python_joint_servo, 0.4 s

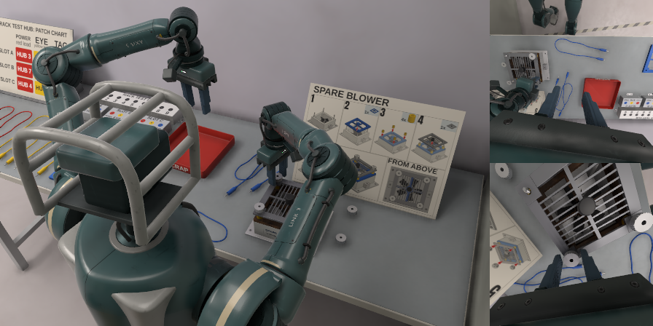R joints 109 -4 -116 64 -60 75 154, 508 56 107, 0 1 -100, -100 9 0, 36. L joints 147 41 -117 95 -48 100 -132, 397 209 354, 1 -1 -100, 0 100 -1, 42. Torso joints 366. Base. Camera -224 -486 968, 56 50 -66, 62 -78 -7
right.servo_j([1.900, -0.070, -2.031, 1.114, -1.043, 1.306, 2.693])
right.gripper.move(0.036)
left.servo_j([2.571, 0.715, -2.037, 1.666, -0.841, 1.750, -2.296])
left.gripper.move(0.042)
torso.move(0.366)
base.move(0.000, 0.000, 0.000)

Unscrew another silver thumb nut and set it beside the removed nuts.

right.servo_j([1.912, -0.076, -2.051, 1.114, -1.021, 1.293, 2.886])
right.gripper.move(0.018)
